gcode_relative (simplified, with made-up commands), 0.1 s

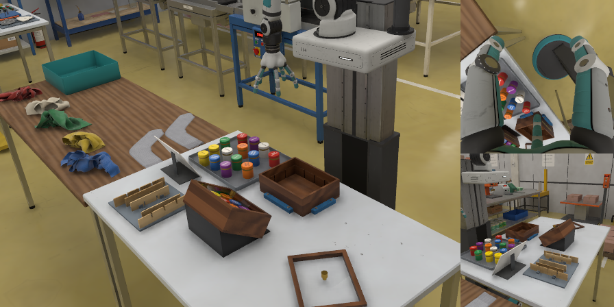R 46 -331 220, 1 0 -100, 0 100 0, 158, tips 0 -90 147, 85 -28 147, 53 73 147, -53 73 147, -85 -28 147. Base. Camera 1503 1164 1044, -54 -69 -48, -75 66 -10

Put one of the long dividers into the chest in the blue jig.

G91 G1 X0.5 Y0.2 Z0.0
M100 (base) 2.3 -19.9 0.0
